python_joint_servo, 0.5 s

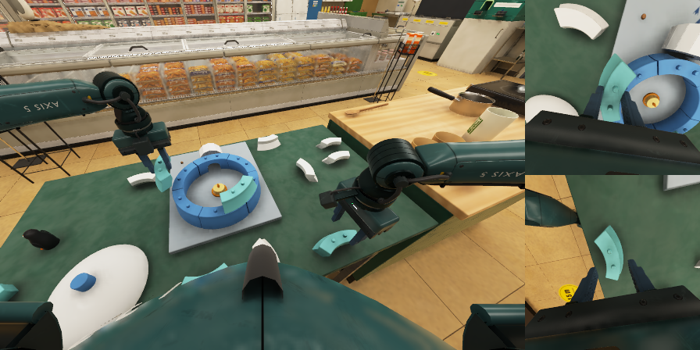R joints 106 58 -113 137 -92 77 -35, 311 -199 91, 1 1 -100, 93 38 1, 54. L joints 107 55 -110 97 -81 83 63, 478 294 137, 0 0 -100, 39 -92 0, 32. Torso joints 371. Base. Head 0 46. Camera 110 0 480, 70 0 -72, 0 -100 0
right.servo_j([1.842, 1.007, -1.980, 2.385, -1.604, 1.337, -0.603])
right.gripper.move(0.054)
left.servo_j([1.875, 0.956, -1.922, 1.700, -1.412, 1.450, 1.104])
left.gripper.move(0.032)
torso.move(0.371)
base.move(0.000, 0.000, 0.000)
head.move(0.000, 0.799)

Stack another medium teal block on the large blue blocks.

right.servo_j([1.844, 1.010, -1.981, 2.386, -1.601, 1.342, -0.604])
left.servo_j([1.822, 0.737, -1.876, 1.478, -1.375, 1.459, 0.391])
left.gripper.move(0.000)
